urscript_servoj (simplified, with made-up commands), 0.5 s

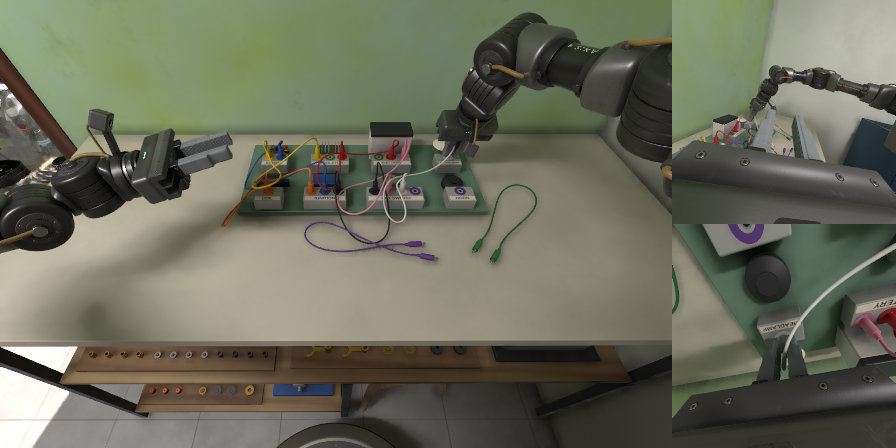R joints 98 20 -112 55 -62 5 128, 747 -273 69, 35 0 -94, -1 100 -1, 10. L joints 78 62 -103 112 26 32 -99, 518 172 248, 21 -96 21, -98 -21 0, 25. Torso joints 645. Base. Camera 126 0 536, 64 0 -77, 0 -100 0
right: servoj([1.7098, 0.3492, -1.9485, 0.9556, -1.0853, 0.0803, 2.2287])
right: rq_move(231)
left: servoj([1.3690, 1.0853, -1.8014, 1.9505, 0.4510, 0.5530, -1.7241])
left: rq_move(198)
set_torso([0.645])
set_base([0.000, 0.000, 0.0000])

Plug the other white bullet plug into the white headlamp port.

right: servoj([1.7100, 0.3495, -1.9443, 0.9545, -1.0906, 0.0876, 2.2294])
right: rq_move(196)
left: servoj([1.3691, 1.0862, -1.8015, 1.9516, 0.4511, 0.5529, -1.7247])
set_base([0.000, 0.000, -0.0004])
